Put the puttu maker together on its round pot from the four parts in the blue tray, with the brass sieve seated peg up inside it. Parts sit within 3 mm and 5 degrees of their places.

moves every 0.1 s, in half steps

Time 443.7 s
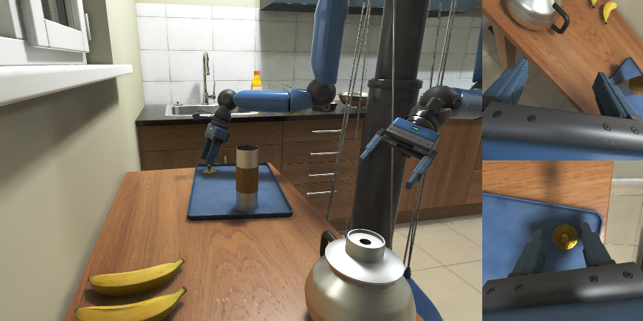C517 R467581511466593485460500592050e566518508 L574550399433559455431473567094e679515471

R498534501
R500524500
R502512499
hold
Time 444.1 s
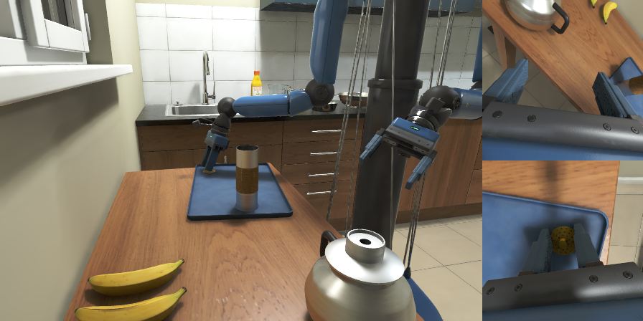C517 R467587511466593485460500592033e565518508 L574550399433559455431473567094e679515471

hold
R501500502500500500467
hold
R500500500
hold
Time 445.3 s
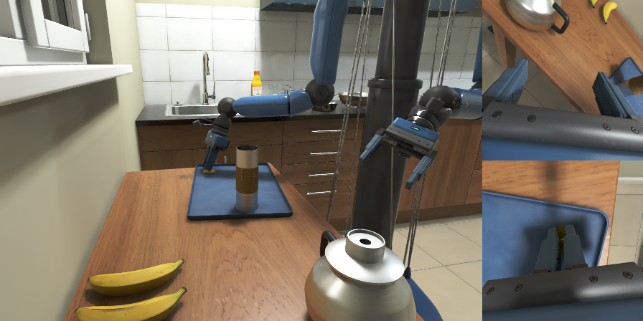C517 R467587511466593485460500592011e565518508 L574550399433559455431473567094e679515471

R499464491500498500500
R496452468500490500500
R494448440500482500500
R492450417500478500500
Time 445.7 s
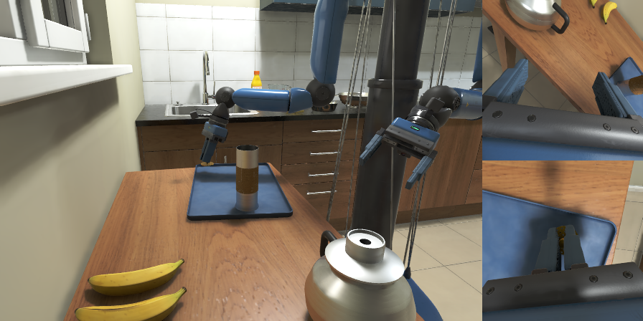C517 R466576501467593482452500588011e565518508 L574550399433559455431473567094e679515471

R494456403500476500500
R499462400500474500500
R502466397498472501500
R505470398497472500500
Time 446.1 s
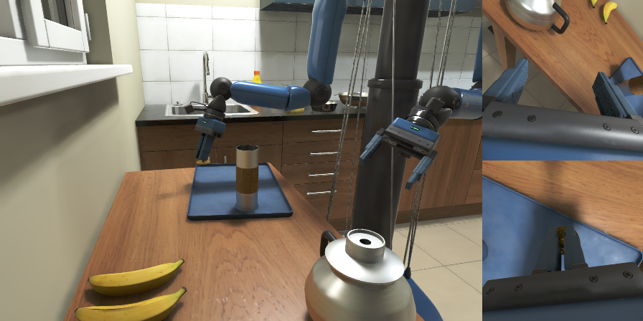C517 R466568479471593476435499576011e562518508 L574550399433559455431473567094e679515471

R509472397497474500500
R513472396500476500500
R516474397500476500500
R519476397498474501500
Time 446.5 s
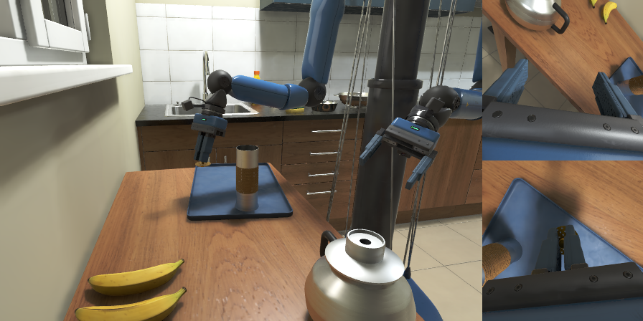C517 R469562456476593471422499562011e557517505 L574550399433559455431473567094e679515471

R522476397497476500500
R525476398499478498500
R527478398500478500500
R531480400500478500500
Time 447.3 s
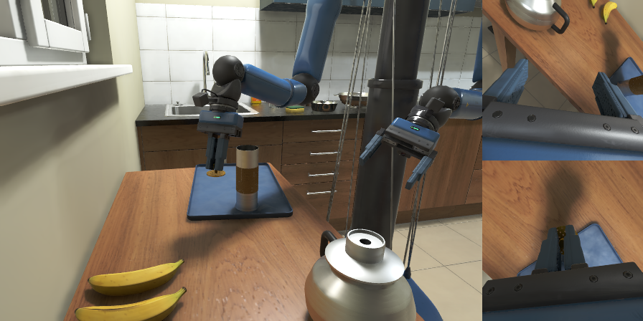C517 R484554411487593465406499533011e547514490 L574550399433559455431473567094e679515471

R546482407499482498500
R549482407499482498500
R552484408500482500500
R554484411500482500500
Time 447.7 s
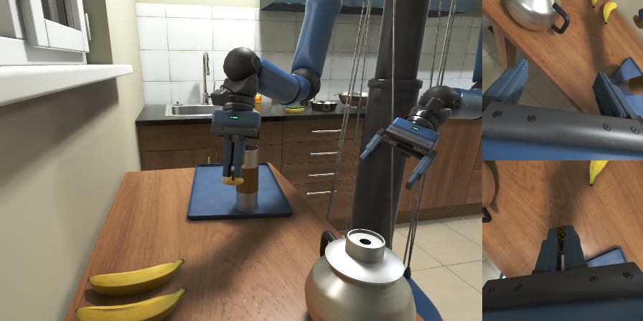C517 R495550391492593464402500520011e544510478 L574550399433559455431473567094e679515471

R558484413500482500500
R562486415498484501500
R563486417498484501500
R564488418499484498500
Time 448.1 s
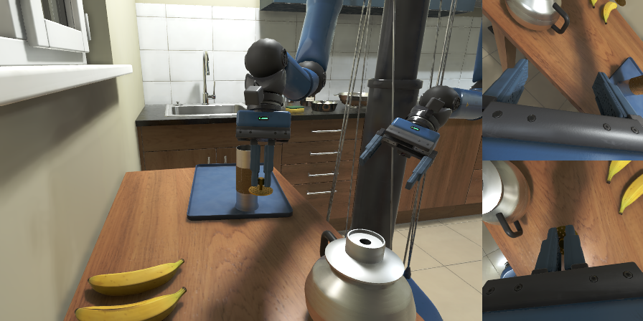C517 R508547372496593463400499507011e545505467 L574550399433559455431473567094e679515471

R567488419499484498500
R572490423500484500500
R573490424500484500500
R576492427499484498500
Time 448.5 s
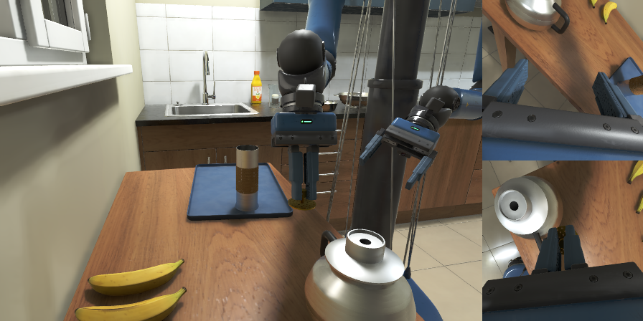C517 R525546354501593463400500495011e547497454 L574550399433559455431473567094e679515471

R578494431499486498500
R577498439498486501500
R570502447498488501500
R548512465500492500500
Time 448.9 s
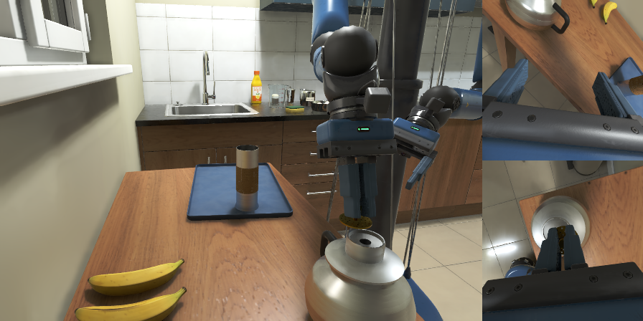C517 R541546341505593463401499485011e552488443 L574550399433559455431473567094e679515471

R527516483500496500500
R509510496499498498500
hold
R498500501
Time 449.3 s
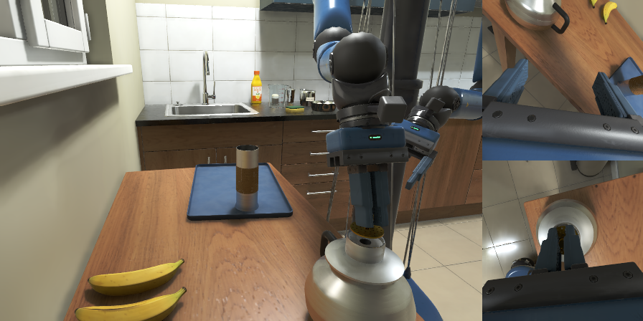C517 R543548340506593463401500484011e553486440 L574550399433559455431473567094e679515471

hold
hold
R500508500
R500518500
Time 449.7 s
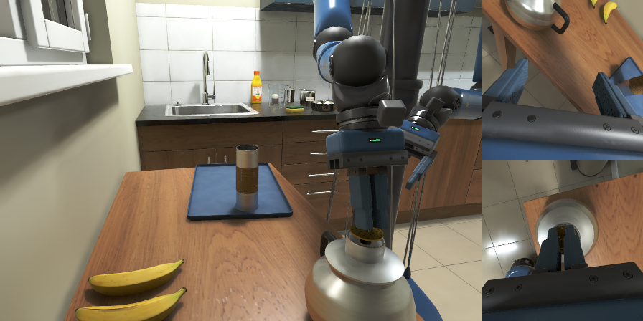C517 R543550340506593463401500484011e553486440 L574550399433559455431473567094e679515471

R500520500
R500518500
R500510500
hold
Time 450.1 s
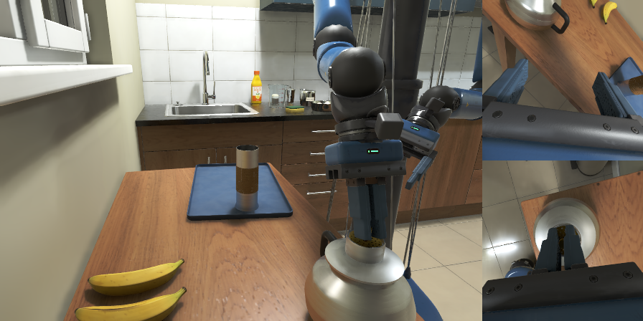C517 R543553340506593463401500484011e553485440 L574550399433559455431473567094e679515471

hold
R501500502500500500520
hold
hold
R500500500
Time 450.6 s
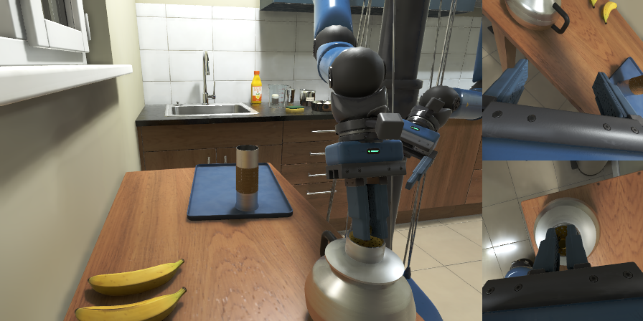C517 R543553340506593463401500484023e553485440 L574550399433559455431473567094e679515471

hold
hold
R500496500
R500482500
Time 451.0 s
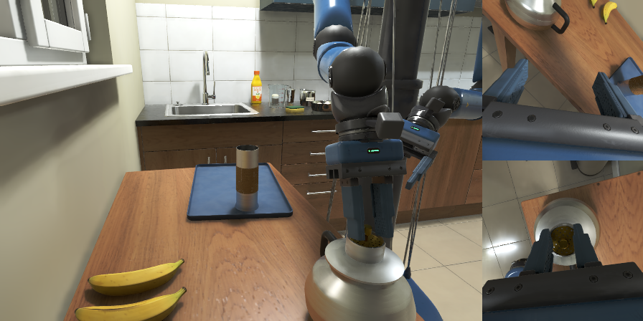C517 R543552340506593463401500484031e553485440 L574550399433559455431473567094e679515471

R498466504
R488456528500502500500
R478456555500506500540
R468464578500508500540
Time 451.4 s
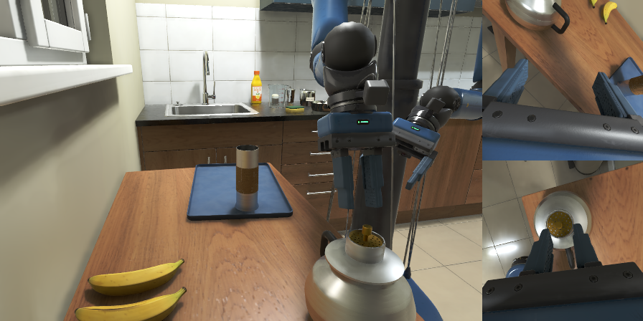C517 R540543348505592462401500487031e553492447 L574550399433559455431473567094e679515471

R461470593500510500540
R458476602500512500540
R458480602502512499540
R458484602503512500531
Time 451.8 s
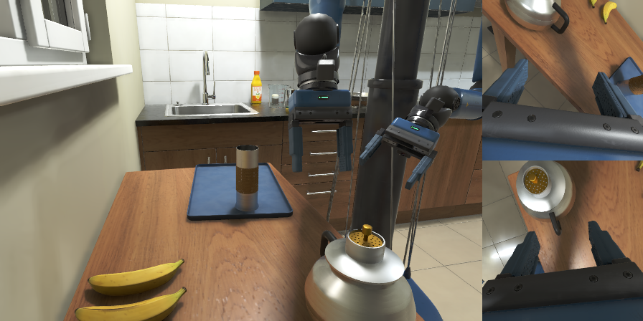C517 R530537370502592462400500495071e552505463 L574550399433559455431473567094e679515471

R458488602503514500500
R458490605502516499500
R457490603500516500500
R457492603500518500500
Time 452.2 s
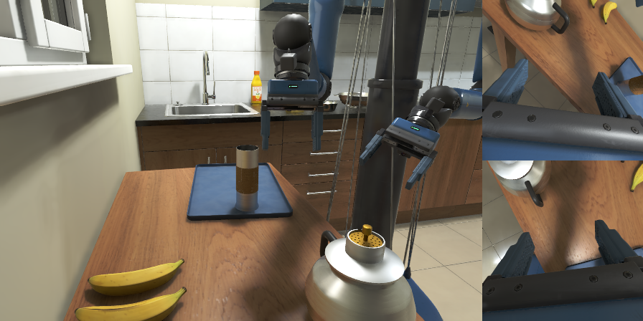C517 R521535392497592462400500507088e553512479 L574550399433559455431473567094e679515471

R455494605502520499500
R455496605503520500500
R457498603503522500500
R457502603500524500500
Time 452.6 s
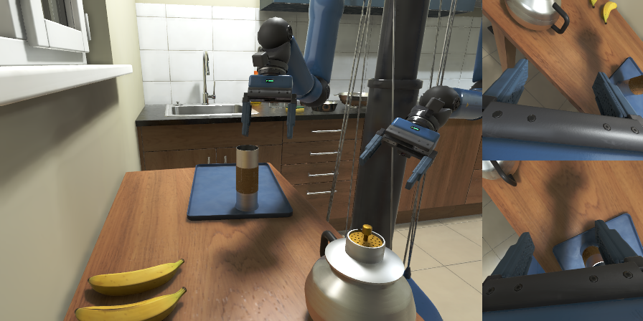C517 R511534415491593463403500523088e556516494 L574550399433559455431473567094e679515471

R457504603500526500500
R457508601503526500500
R462514590503524500500
R473522562501518502500
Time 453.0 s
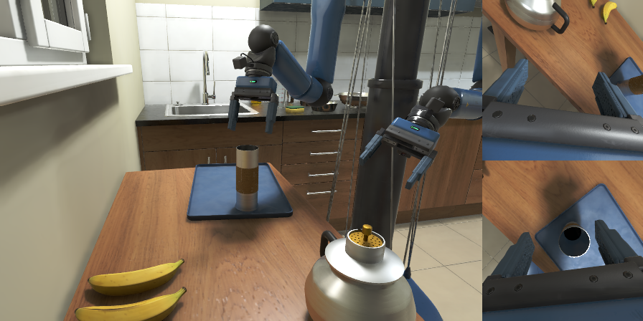C517 R503536436485593466409500540088e562517505 L574550399433559455431473567094e679515471

R485524533500510500500
R493518515
hold
hold
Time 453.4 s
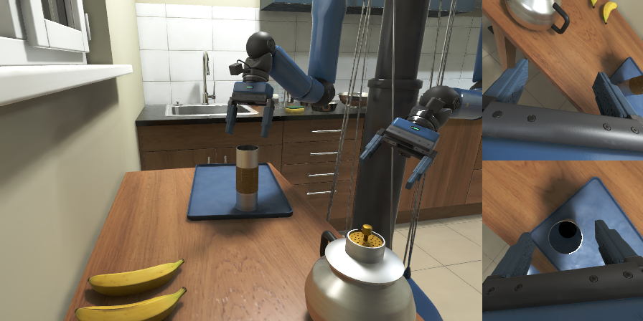C517 R501539438484593466410500543088e564518507 L574550399433559455431473567094e679515471

hold
R500516500501500502492
R500534500
R500550500
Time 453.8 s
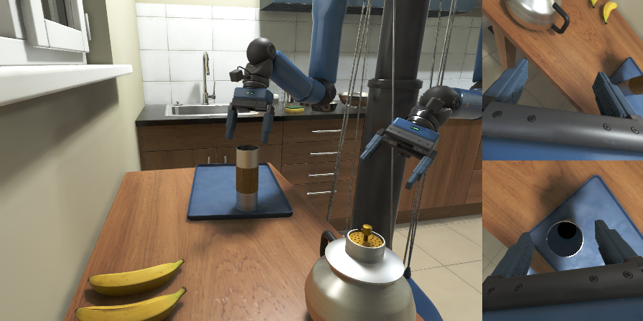C517 R501544438483593466410499543088e565518508 L574550399433559455431473567094e679515471

R500556500
R500546500
R501530502
R501514502
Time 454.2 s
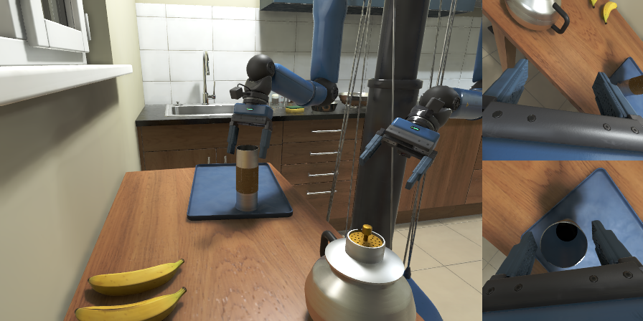C517 R501553438483593467410499543080e568518511 L574550399433559455431473567094e679515471

hold
hold
R500500500500502500468
hold
hold
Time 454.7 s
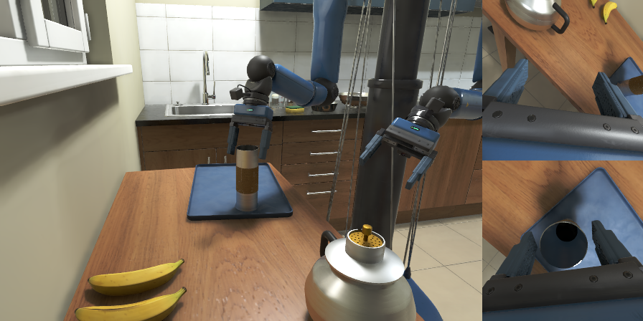C517 R501553438483593467410499544080e568518511 L574550399433559455431473567094e679515471

hold
hold
hold
hold
hold
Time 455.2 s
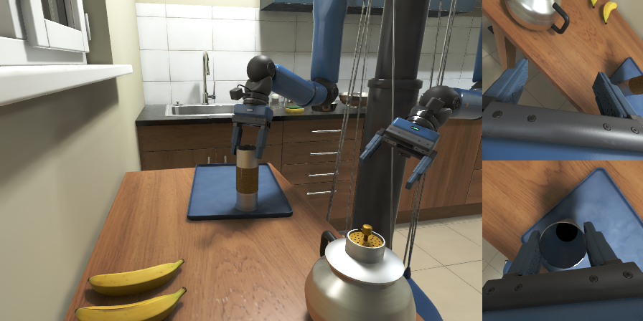C517 R501553438483593467410499544059e568518511 L574550399433559455431473567094e679515471

R500494500 L500494500
R500484500e500484500 L500484500e500484500
R500466500e500466500 L500468500e500466500
R500454500e499458498 L501456502e500458500
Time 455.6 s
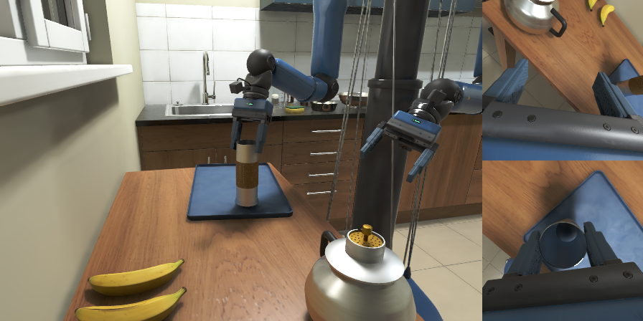C517 R501548438483593467410499544059e568514511 L574545399433559455431473567094e679512471

R501448502e498460497 L501450502e500460500
R500450500e499460498 L500452500e500460500
R500454500e499460498 L500458500e500460500
R500460500e500460500 L500462500e500460500
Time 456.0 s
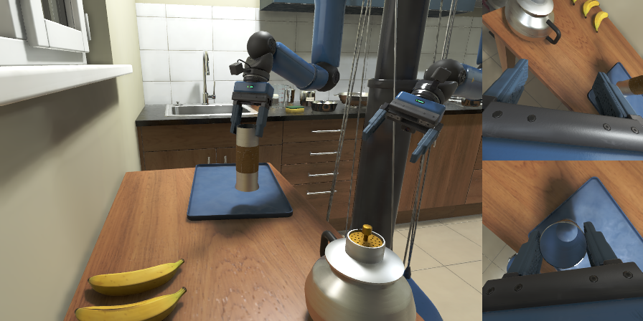C517 R501538438483593467410499544059e568505510 L574535399433559455431473567094e679503471

R500462500e500460500 L500462500e500460500
R501462502e500460500 L500462500e500460500
R501468502e501460502 L503470500e500460500
Re501472502 L503484500e500472500
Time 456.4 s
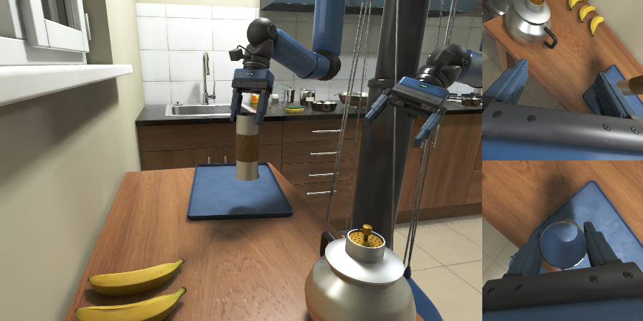C517 R501531438483593467410499544059e568496511 L574527399433559455431473567094e679494471

L500498500
hold
hold
R500496500
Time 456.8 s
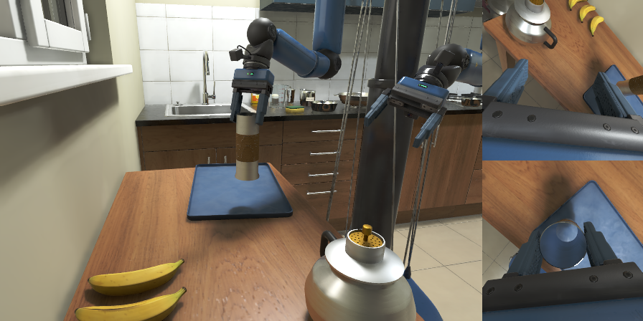C517 R501531438483593467410499544059e568495511 L574528399433559455431473567094e679492471

hold
R502482499500498500500
R504464495
R512450472500492500500
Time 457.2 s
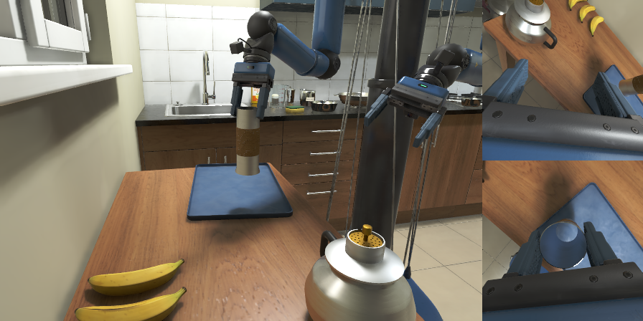C517 R502526437484593466409499542059e567495510 L574528399433559455431473567094e679492471

R523446444500484500500
R534450421500478500500
R539458407499476498500
R541464401499476498500
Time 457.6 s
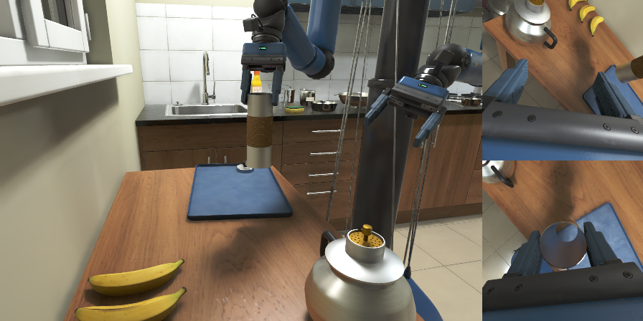C517 R509516419490593464404500527059e559494500 L574528399433559455431473567094e679492471

R544470401500476500500
R544474401500476500500
R543474402499478498500
R541476401499482498500
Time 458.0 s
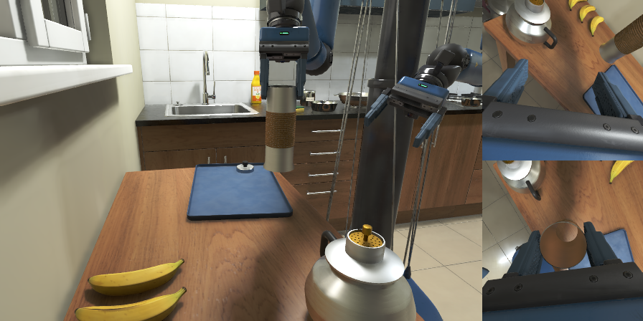C517 R519510397496593464400500510059e553491485 L574528399433559455431473567094e679492471

R541480401497482500500
R543482399498482501500
R543484399500484500500
R543486399500486500500
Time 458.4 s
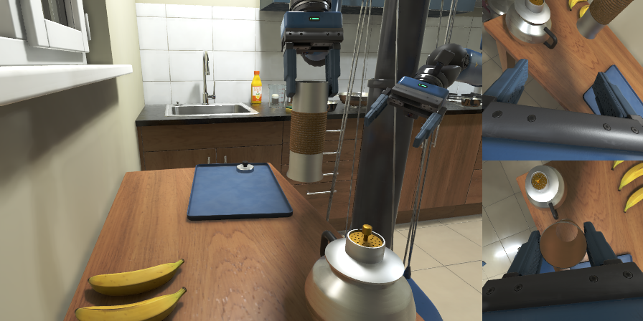C517 R529507374501593464400500497059e551484468 L574528399433559455431473567094e679492471

R543488399499486498500
R541490401497488500500
R540492399498488501500
R539498405500490500500
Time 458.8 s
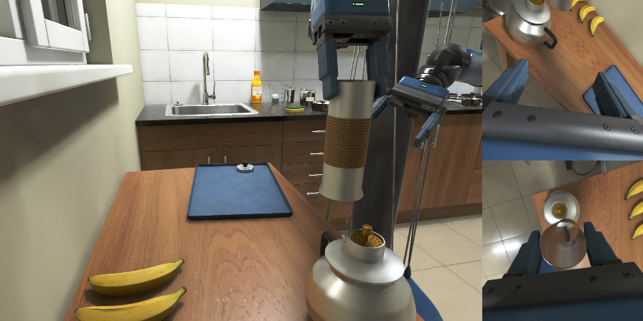C517 R538506352505593464401500487059e552473451 L574528399433559455431473567094e679492471

R535504412499492498500
R524514438497494500500
R512520469
R503516490
